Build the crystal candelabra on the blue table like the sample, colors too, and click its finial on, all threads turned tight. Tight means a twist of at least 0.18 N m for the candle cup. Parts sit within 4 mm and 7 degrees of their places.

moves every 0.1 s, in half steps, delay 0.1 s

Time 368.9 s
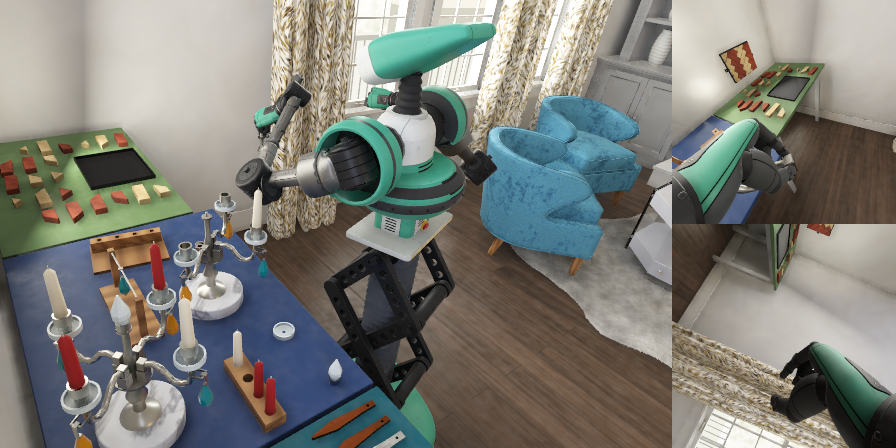C532 R550637694499533594400500499015t515526624i515568626m506544574r490540566l479539559e633654602 L458645615504591540599501489003t516467624i516442626m507455562r490457556l478458551e464641519

hold
L494476504492506499500e488468509
L484450503482514496500e477434517
L465420492471522492500e464394513
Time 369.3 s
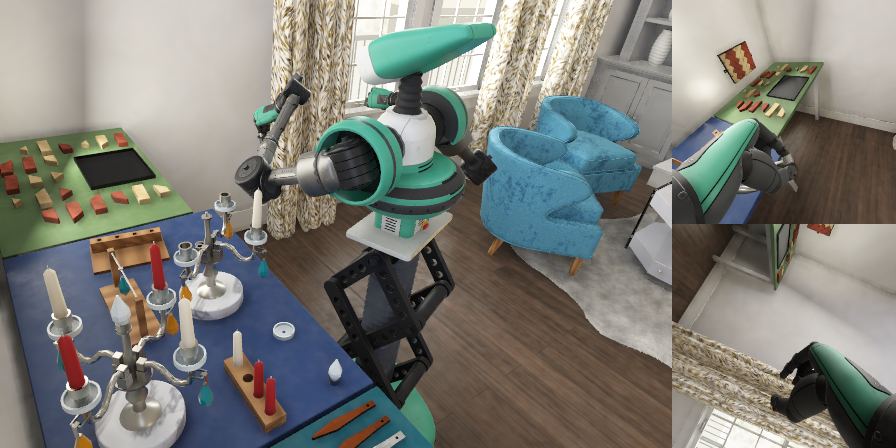C532 R550637694499533594400500499015t515526624i515568626m506544574r490540566l479539559e633654602 L458642616505593537599500487003t516467624i516442626m507455562r490457556l478458551e464639519

L450410474465526490500e458376498
L436408452464528487500e458376475
L431422431465530484500e468406465
L429440413471532481500e470430447
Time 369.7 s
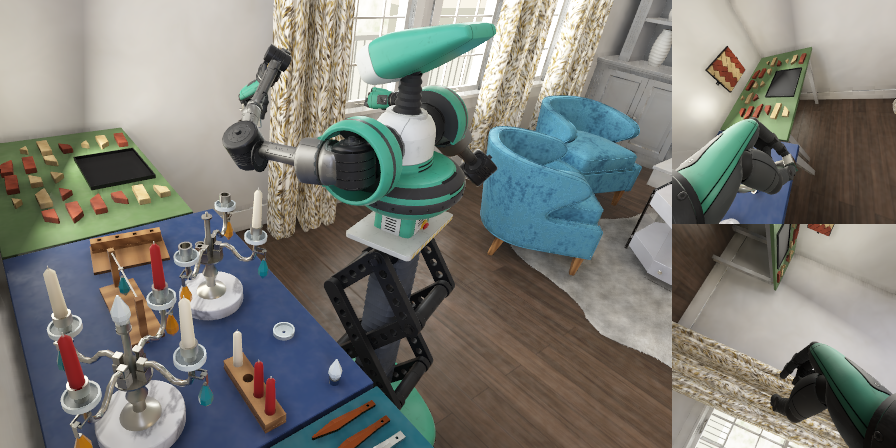C532 R550637694499533594400500499015t515526624i515568626m506544574r490540566l479539559e633654602 L448626609517598513595488471003t516467624i516442626m507455562r490457556l478458551e456617519

L430456403475532481500e471442437
L433474396479532482500e472448424
L437484391483534481500e476464417
L442496386488534481500e480486412
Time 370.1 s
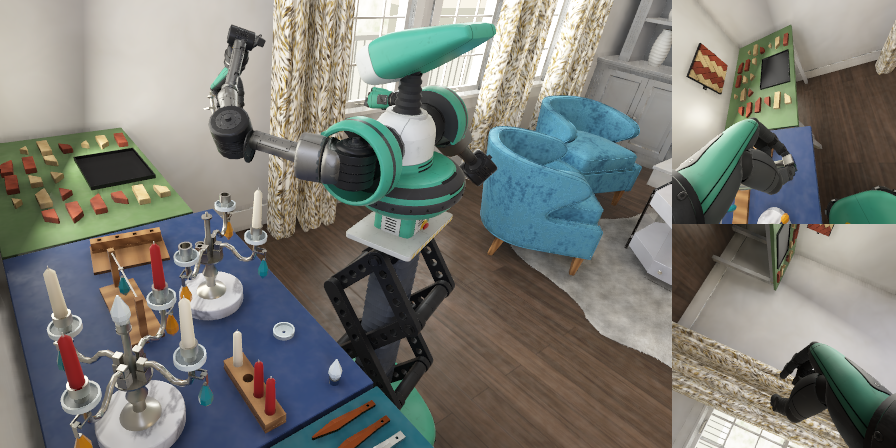C532 R550637694499533594400500499015t515526624i515568626m506544574r490540566l479539559e633654602 L435618588530595492584470454003t515467624i516442626m507455562r490457556l478458551e450604507

L446504383494534481500e484506414
L452516383500536483500e488526415
L457520381506538483500e493534411
L464528379510538484500e501536401
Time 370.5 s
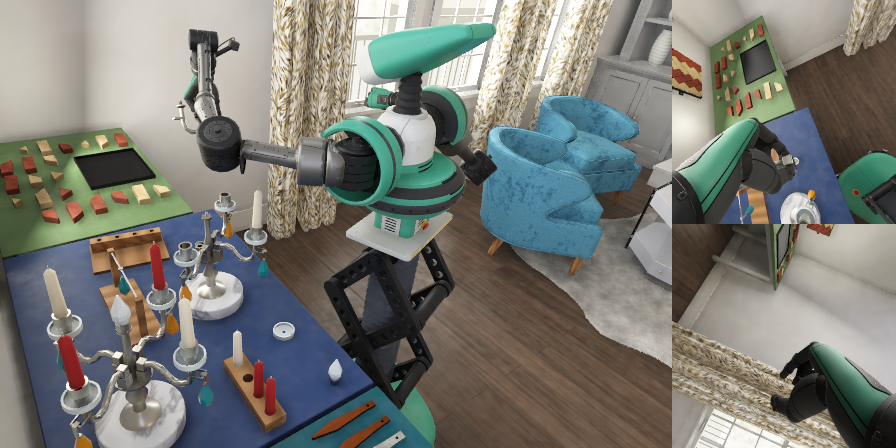C532 R550637694499533594400500499015t515526624i515568626m506544574r490540566l479539559e633654602 L425619565538591481566460436003t514466624i516442626m507455562r490457556l478458551e447604489

L469534379515540486500e510536393
L476540381521542488500t506472488i505529485e519538392
L482544381524544492500e527532393
L489552382528544493500
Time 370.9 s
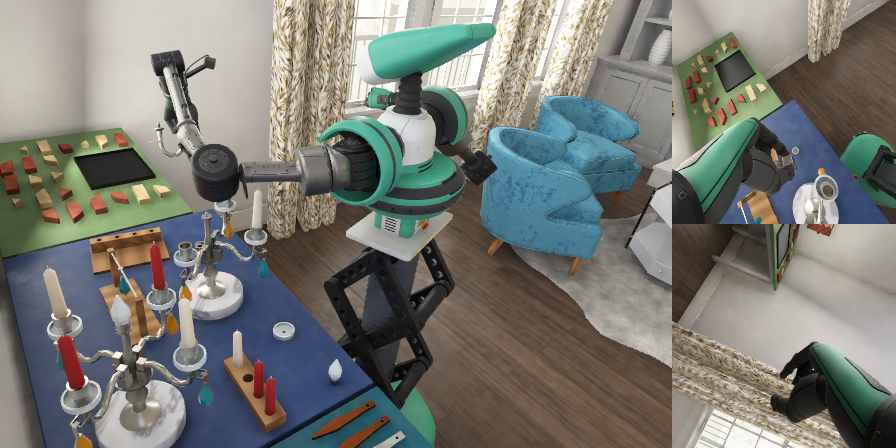C532 R550637694499533594400500499015t515526624i515568626m506544574r490540566l479539559e633654602 L419626541540590481542464416003t514466624i516442626m507455562r490457556l478458551e448612468

L496558384531546496500
L504564391535546497500
L511568398538546501500
L519574405537546503500
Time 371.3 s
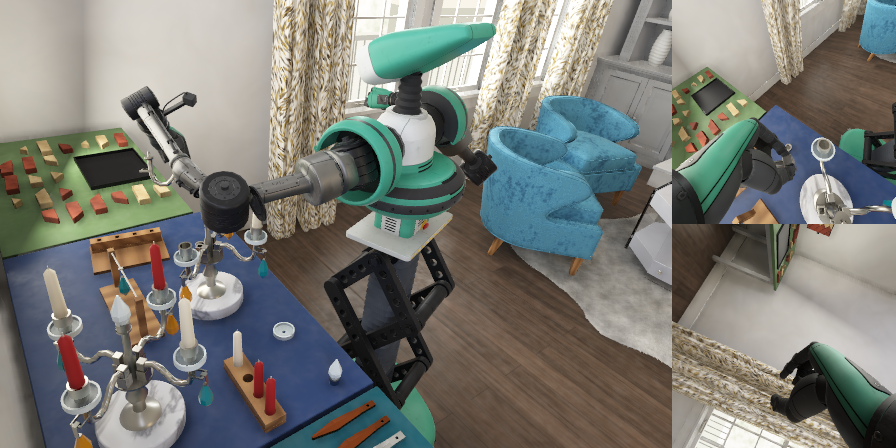C532 R550637694499533594400500499015t515526624i515568626m506544574r490540566l479539559e633654602 L419639518537592489512484402003t514467624i516442626m507455562r490457556l478458551e457616447

L524578413536544506500
L529580430526532505500
L528578444514518503500
L526570462
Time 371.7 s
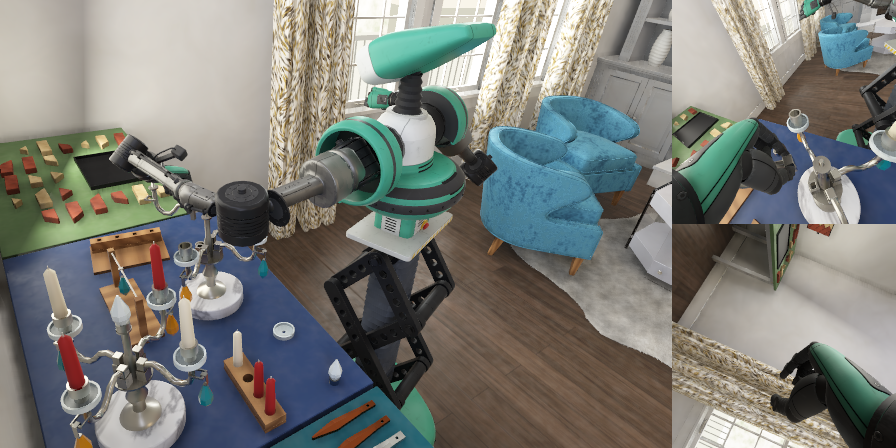C532 R550637694499533594400500499015t515526624i515568626m506544574r490540566l479539559e633654602 L423654503532595500487505401003t515467624i516442626m507455562r490457556l478458551e468613432

L519558477502502501500
L512544489t506472488i505529486
L506532494
L503518497
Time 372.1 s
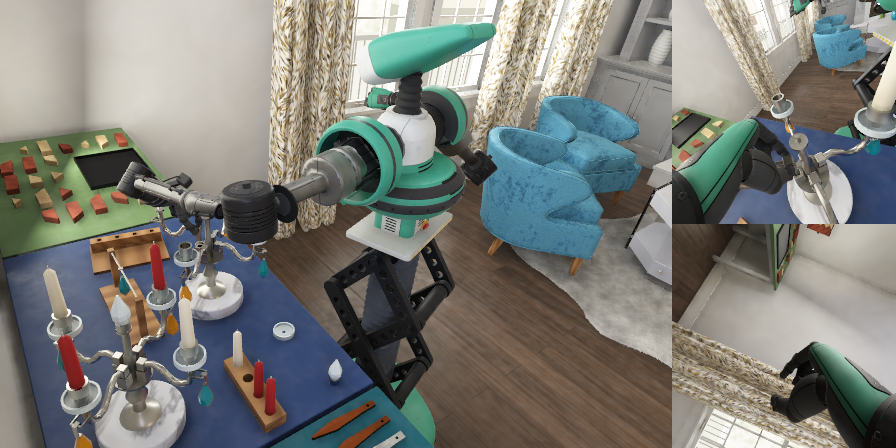C532 R550637694499533594400500499015t515526624i515568626m506544574r490540566l479539559e633654602 L427666498532595501485506401003t515467624i516442626m507455562r490457556l478458551e472609428

L500506500
hold
hold
hold
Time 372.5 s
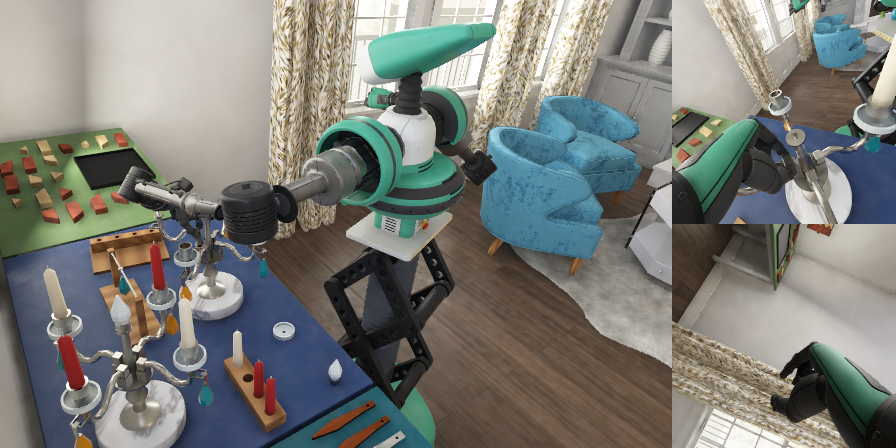C532 R550637694499533594400500499015t515526624i515568626m506544574r490540566l479539559e633654602 L427667498532595501485506401003t517467624i516442626m507455562r490457556l478458551e472609428

L500500500501502503500
L500504500504506508500
L502506501503508510500
L502506501
